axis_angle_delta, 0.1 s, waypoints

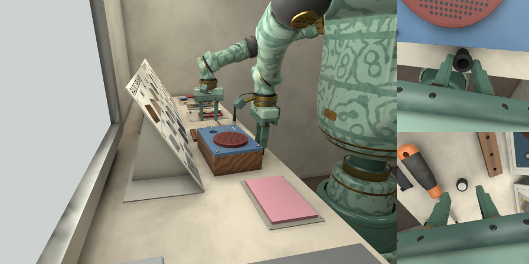R 488 -250 857, 0 0 -100, 100 -4 0, 44. L 342 -25 845, 1 0 -100, 5 -100 0, 32. Base. Camera 556 629 1145, -3 -93 -37, -100 4 -3

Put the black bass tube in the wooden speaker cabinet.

right position: 0.0 0.0 0.0; rotation: 0.23 -0.56 0.80 0.4
left position: 0.2 -0.1 3.9; rotation: 0.24 0.97 0.06 0.3; gripper: 0.0
base: 0.0 0.0 0.0
